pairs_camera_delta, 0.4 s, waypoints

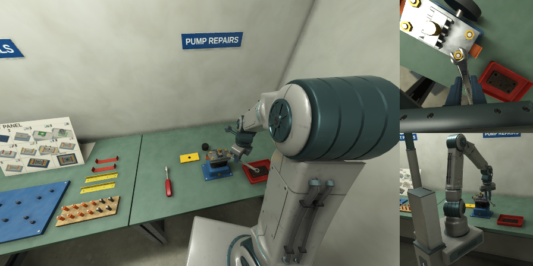R 190 129 671, 2 72 69, 69 -51 52, 16. Base. Head 11 43. Camera 724, 0 -73 -68

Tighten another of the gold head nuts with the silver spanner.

position x=-22 y=+11 z=-12 rotation rx=-0.4 ry=+17.9 rz=+17.9 grip=-16 | base forward=+0 left=+0 turn_left=+0.0 | head pan=-0.1 tilt=+0.0
